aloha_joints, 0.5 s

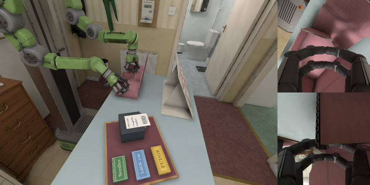R joints -20 -32 36 82 -10 -47 -46, 512 -109 63, 76 1 -65, 1 100 2, 10, tips 19 -11 128, 18 15 128, -18 5 128, -18 -5 128. L joints -12 -10 60 47 40 -119 -93, 494 106 87, 0 0 -100, 82 57 0, 0, tips 18 7 127, 18 -3 127, -18 -5 128, -18 6 127. Torso joints 801. Base. Camera 677 -748 553, -11 79 -61, 98 18 6
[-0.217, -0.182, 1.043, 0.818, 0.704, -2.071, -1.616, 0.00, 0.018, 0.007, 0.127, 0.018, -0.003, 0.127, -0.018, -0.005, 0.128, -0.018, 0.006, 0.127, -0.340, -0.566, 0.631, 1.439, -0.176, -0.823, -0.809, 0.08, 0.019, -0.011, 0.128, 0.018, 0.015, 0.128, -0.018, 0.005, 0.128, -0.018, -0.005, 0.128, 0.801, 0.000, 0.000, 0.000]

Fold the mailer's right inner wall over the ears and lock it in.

[-0.216, -0.178, 1.043, 0.815, 0.705, -2.073, -1.615, 0.00, 0.018, 0.010, 0.129, 0.018, -0.006, 0.129, -0.018, -0.007, 0.129, -0.018, 0.008, 0.128, -0.348, -0.565, 0.645, 1.433, -0.157, -0.870, -0.819, 0.00, 0.019, 0.003, 0.121, 0.018, -0.004, 0.117, -0.018, -0.014, 0.116, -0.018, 0.012, 0.117, 0.800, 0.000, 0.000, 0.000]
